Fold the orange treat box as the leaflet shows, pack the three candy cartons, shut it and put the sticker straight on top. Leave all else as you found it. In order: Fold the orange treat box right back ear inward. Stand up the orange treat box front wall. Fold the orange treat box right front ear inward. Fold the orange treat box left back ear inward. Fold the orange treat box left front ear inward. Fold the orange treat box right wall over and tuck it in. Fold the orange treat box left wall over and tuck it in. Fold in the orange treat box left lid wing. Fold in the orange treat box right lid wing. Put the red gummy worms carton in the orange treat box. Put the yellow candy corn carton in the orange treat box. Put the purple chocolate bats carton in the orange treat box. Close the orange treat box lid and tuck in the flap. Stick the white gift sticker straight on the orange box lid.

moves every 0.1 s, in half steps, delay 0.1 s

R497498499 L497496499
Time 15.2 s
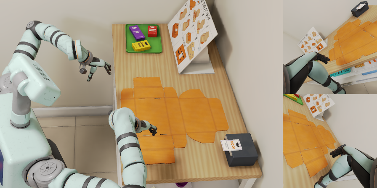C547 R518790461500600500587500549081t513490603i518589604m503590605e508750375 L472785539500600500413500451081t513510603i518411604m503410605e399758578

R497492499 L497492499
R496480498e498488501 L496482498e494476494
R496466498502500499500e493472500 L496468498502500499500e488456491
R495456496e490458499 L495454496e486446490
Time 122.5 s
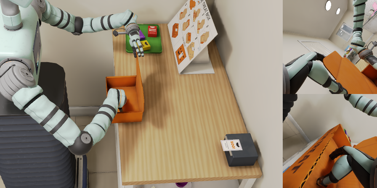C547 R499828531524597501499499600067t512499604i516578605m503579605e462775442 L512774562528572436494568573081t518513602i516409603m503410605e438785627

L478510490529530470500t492496501
L485514488534526472500t490496501i503501501
L490516487537518472500t488497500i503502501
L492518486540510470500t486497500i504504502
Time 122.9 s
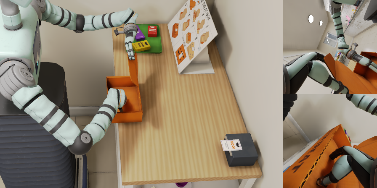C547 R499828531524597501499499600067t512499604i515578605m503579605e462775442 L508776560532578446522549584081t520510603i515407602m503410605e442781629

L494520487542504469500t485498500i504505502
L495524489538498470500t485498499i504505502
L485538495516486483500t487499499i505504501
L478550502492474495500t489499499
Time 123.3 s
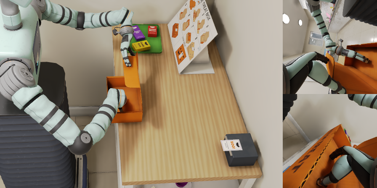C547 R499828531524597501499499600067t512499604i515578605m503579605e462775442 L506781559548581467529522593081t511509603i516411604m503410605e439782630

L489546509478466499500i505503501e424570479
L507538512473462502500t502501500e430566466
L518534510472458504500t508502501i501505502m501503501
L525530506472458504500t509502500i500506501m501505501
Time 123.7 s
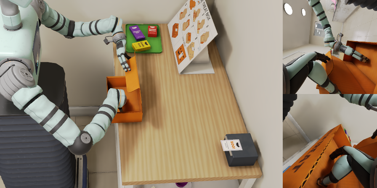C547 R499828531525597501499500600067t512499604i514579604m503579605e462775442 L505789560556576466504539592081t505509603i521412604m502406604e424796624

L528526504476462503500i499506501m501507501
L528522504479466504500i499506501
L528518504482472502500i497497500m501509502
L525516503488478503500i497495499m501509502
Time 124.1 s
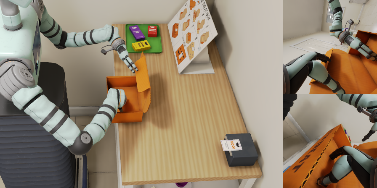C547 R499828531525597501499500600067t512500604i514579604m503579605e462775442 L510793561563571467480555581081t512511603i520418606m504406604e417803614

L519512505i498494498m500510502
L515506505500494500500i499496499
Lm499509502
L499500503i500499500m499509502
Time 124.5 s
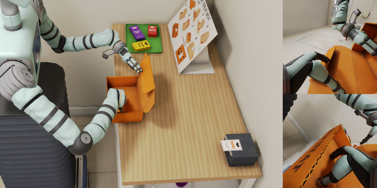C547 R499828531525597501499500600066t512500604i514579604m503579605e462775442 L513795561565569468475559577081t512510603i518411604m505409605e417804611

L475494501e477508493
L448486499m498507501
L431474503
L424464514t500496502i500503501m499504500
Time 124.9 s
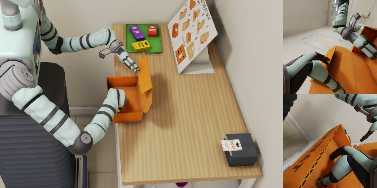C547 R499828531524597501499500600067t512500604i515579604m503579605e462775442 L507793561565569469474559577081t512510603i518411604m504414606e412805611

L432470547t500490502i500508501m500505499e445496541
L449482569t500487501i500511501m501509499e446488553
L472492550i500512500m501510499e465488538
L493496519t500492499i500511500m500512500e488494515
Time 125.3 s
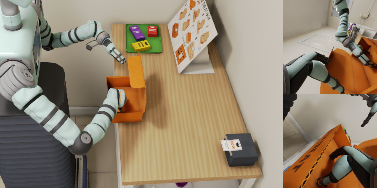C547 R499828531525597501499500600067t512500604i514579604m503579605e462775442 L492787570565570469474558577066t512500606i518421606m503422605e399804621

Lt500495499i500511500m500505500e498500504
Li500505500m500505500
Lt500496500i500504500m500503500
hold
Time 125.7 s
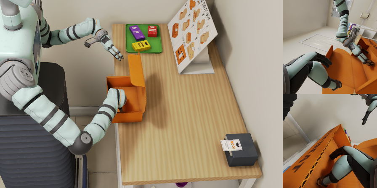C547 R499828531524597501499500600067t512499604i515579604m503579605e462775442 L492787571565570469474558577050t512493605i518431605m504430605e399804621

Lt500496500
L501500502498500501500t500499500i500502500m500501500
L507506519484490517500i500501500
L518512541466480536500t500499500i500501500m500501500
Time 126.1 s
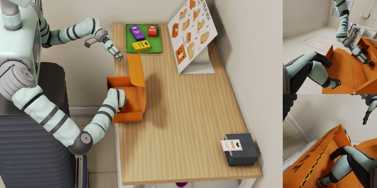C547 R499828531524597501499500600067t512499604i514579604m503579605e462775442 L492787572564570468472559575045t512490605i517433606m503433605e398804621

L523516552456474544500t500498500i500499500m499500500
L523516552456472546500m500499500e497500499
L527516547456472546500m500499500e507502496
L534516540456472546500e517500497
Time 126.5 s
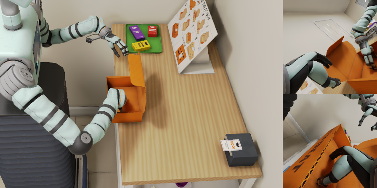C547 R499828531525597501499500600067t512499604i514579604m503579605e462775442 L496791584544576453435563541044t513489605i517433606m503432605e398803622

L543518532456472546500e526500496
L548518524455472545500e534500493
L550518523455472545500e535498492
L550518523456472546500e538496493
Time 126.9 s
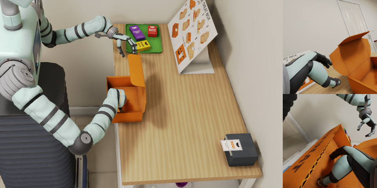C547 R499828531524597501499500600067t512499604i515579604m503579605e462775442 L506795589530569434410544505044t513489605i518433606m503432605e405803621

L550518523456472546500e539494495
L550518521456472546500e541494494
L563518510462476538500
L576520497473482529500
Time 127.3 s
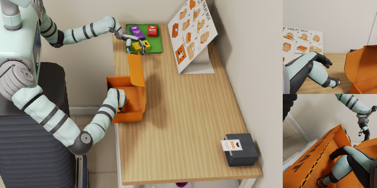C547 R499828531525597501499500600067t512499604i515579605m503579605e462775442 L518799593524553419403509477044t513489605i518433606m503432605e415801619

L564520463486490516500
L537518427496496505500
L489510436
L444504467e447526479
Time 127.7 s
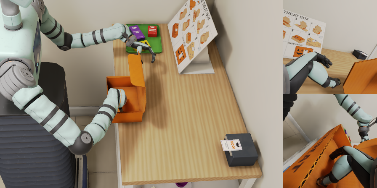C547 R499828531524597501499500600067t512499604i515579605m503579605e462775442 L525803582524549416404500473044t512489605i518433606m503432605e421802612

L435500479e443524484
L448500473t501501500
L468498463t502503500
L483496457t503503500i500502500m500502500e487506487
